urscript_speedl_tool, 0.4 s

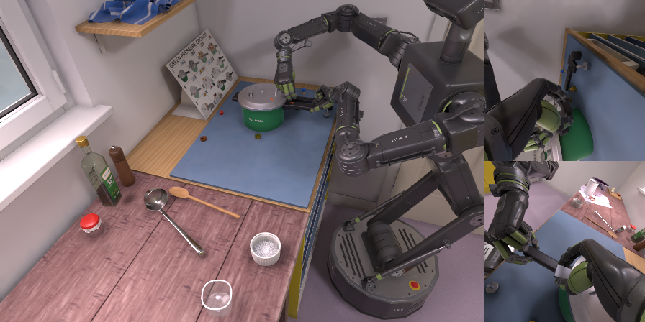R 160 723 1196, 25 97 -7, -29 1 -96, 22, tips 13 23 124, 23 60 125, 7 61 124, -10 42 56, -22 42 51. L 244 761 1151, -68 69 27, -37 -1 -93, 24, tips 15 -25 124, 24 -64 125, 6 -63 125, -10 -43 56, -22 -41 51. Base. Camera 877, -5 67 74, 100 7 0

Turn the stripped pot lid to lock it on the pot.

speedl(in_tool([-0.005, 0.048, -0.001, -0.11, 0.01, 0.38]), a=5) # right
rq_move(236) # right
set_thumb([0.000, 0.000, 0.000]) # right
set_index([0.001, 0.005, 0.002]) # right
set_middle([-0.002, 0.003, 0.002]) # right
set_ring([0.000, 0.002, -0.002]) # right
set_little([0.000, 0.000, 0.000]) # right
speedl(in_tool([0.000, 0.000, 0.000, 0.00, 0.00, 0.00]), a=5) # left
rq_move(230) # left
set_thumb([0.000, 0.000, 0.000]) # left
set_index([0.000, -0.003, 0.000]) # left
set_middle([0.001, -0.003, 0.002]) # left
set_ring([0.000, 0.000, 0.000]) # left
set_little([-0.001, -0.002, 0.000]) # left
set_base([0.000, 0.000, 0.000])
